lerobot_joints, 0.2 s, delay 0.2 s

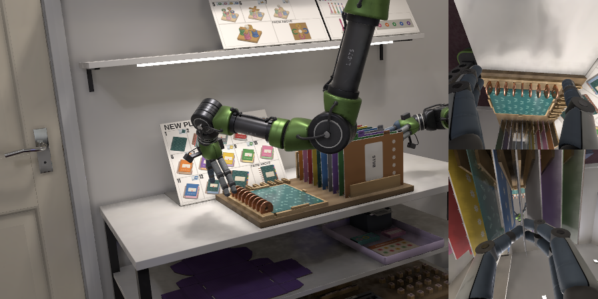R joints 28 -3 88 -99 79 -11, 459 -166 945, -4 98 -21, -100 -4 1, 0, tips 0 -6 144, 12 7 146, -12 7 146. L joints 38 9 94 34 -79 143, 492 440 893, -2 -20 -98, 100 -7 0, 126, tips 0 75 145, 12 -74 146, -12 -74 146. Torso joints 696. Base. Camera -796 1016 1295, 89 -41 -21, -43 -90 -8
{"right_j1.pos": 27.8, "right_j2.pos": -2.9, "right_j3.pos": 87.7, "right_j4.pos": -98.9, "right_j5.pos": 78.6, "right_j6.pos": -10.8, "right_grip.pos": 0, "right_thumb_x.pos": 0.0, "right_thumb_y.pos": -6.1, "right_thumb_z.pos": 143.8, "right_index_x.pos": 11.5, "right_index_y.pos": 7.0, "right_index_z.pos": 145.9, "right_middle_x.pos": -11.5, "right_middle_y.pos": 6.7, "right_middle_z.pos": 146.0, "left_j1.pos": 38.0, "left_j2.pos": 8.7, "left_j3.pos": 94.2, "left_j4.pos": 33.7, "left_j5.pos": -78.8, "left_j6.pos": 142.7, "left_grip.pos": 100, "left_thumb_x.pos": 0.0, "left_thumb_y.pos": 75.5, "left_thumb_z.pos": 145.2, "left_index_x.pos": 11.5, "left_index_y.pos": -74.2, "left_index_z.pos": 146.3, "left_middle_x.pos": -11.5, "left_middle_y.pos": -74.2, "left_middle_z.pos": 146.4, "t1.pos": 696.4, "forward.pos": 0.0, "left.pos": 0.0, "turn_left.pos": 0.0}

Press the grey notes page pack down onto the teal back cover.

{"right_j1.pos": 27.9, "right_j2.pos": -3.4, "right_j3.pos": 90.8, "right_j4.pos": -99.4, "right_j5.pos": 79.1, "right_j6.pos": -8.1, "right_grip.pos": 0, "right_thumb_x.pos": 0.0, "right_thumb_y.pos": 19.5, "right_thumb_z.pos": 127.3, "right_index_x.pos": 11.5, "right_index_y.pos": -15.5, "right_index_z.pos": 133.4, "right_middle_x.pos": -11.5, "right_middle_y.pos": -15.9, "right_middle_z.pos": 133.5, "left_j1.pos": 38.0, "left_j2.pos": 8.8, "left_j3.pos": 94.2, "left_j4.pos": 33.7, "left_j5.pos": -78.9, "left_j6.pos": 142.7, "left_grip.pos": 100, "left_thumb_x.pos": 0.0, "left_thumb_y.pos": 75.1, "left_thumb_z.pos": 145.1, "left_index_x.pos": 11.5, "left_index_y.pos": -73.9, "left_index_z.pos": 146.1, "left_middle_x.pos": -11.5, "left_middle_y.pos": -73.5, "left_middle_z.pos": 146.3, "t1.pos": 696.5, "forward.pos": -0.1, "left.pos": -0.1, "turn_left.pos": 0.0}
